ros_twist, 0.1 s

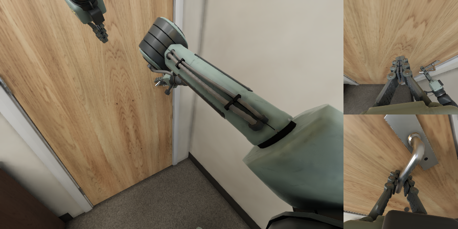R 846 -356 976, 94 22 -24, -6 -61 -79, 14. L 754 -91 1205, 83 -22 -52, 7 -87 48, 0. Camera 144 -45 1165, 74 -44 -50, -51 -86 0

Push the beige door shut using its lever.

right_twist: {linear: {x: 0.006, y: 0.031, z: 0.049}, angular: {x: 0.66, y: 0.03, z: -0.03}}
right_gripper: {position: 0.012}
left_twist: {linear: {x: 0.000, y: -0.001, z: 0.000}, angular: {x: 0.00, y: 0.00, z: 0.00}}
left_gripper: {position: 0.000}
